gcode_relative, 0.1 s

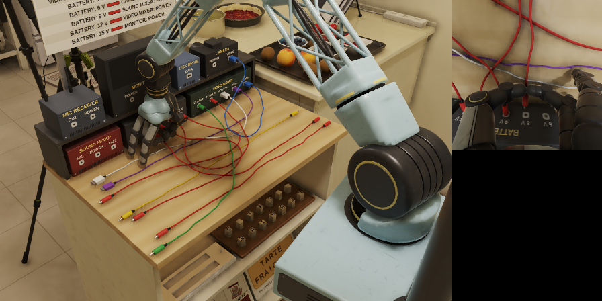R 784 -126 39, 7 -5 -100, 17 98 -4, 0, tips 0 -12 158, 30 95 176, 0 8 160, -30 95 176. Camera -56 687 832, 48 -66 -59, -81 -59 0

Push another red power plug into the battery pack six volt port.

G91 G1 X0.5 Y-0.1 Z-0.8 A-0.2 B0.1 C0.0 S0.0
M100 (thumb) 0.0 -1.5 1.0
M100 (middle) 0.0 2.5 1.5
